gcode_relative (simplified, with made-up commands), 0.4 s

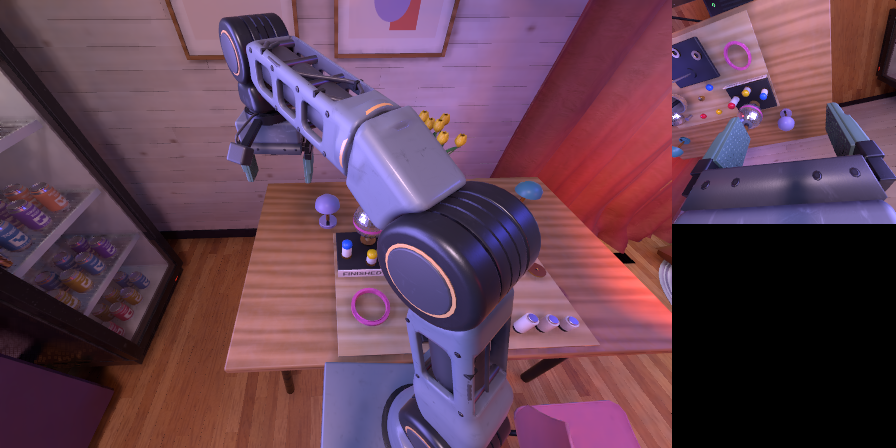R 403 277 507, 0 0 -100, 2 100 0, 94. Base. Camera 20 169 776, 68 1 -73, 2 -100 0

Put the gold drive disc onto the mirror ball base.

G91 G1 X8.7 Y-75.1 Z-42.8 A0.0 B0.1 C-16.4 S78.2
